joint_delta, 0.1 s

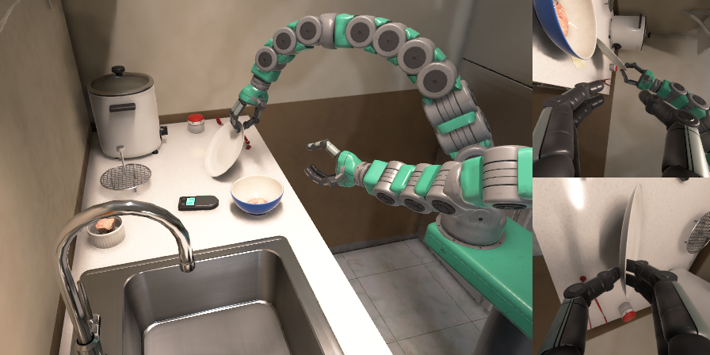R joints 42 12 6 15 3 21 -53, 566 -728 139, 39 -13 -91, 92 4 39, 0, tips 0 -7 144, 12 7 146, -12 8 146. L joints -61 8 27 30 153 14 -32, 469 -423 163, 41 -91 -12, 5 -11 99, 48, tips 0 33 146, 12 -32 147, -12 -32 147. Camera 962 427 718, -33 -78 -53, -92 39 1

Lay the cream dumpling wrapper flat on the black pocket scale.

R502492522525499470477501t500524487i500473483m500474484 L500500500500502500500501t500500500i500500500m500500500
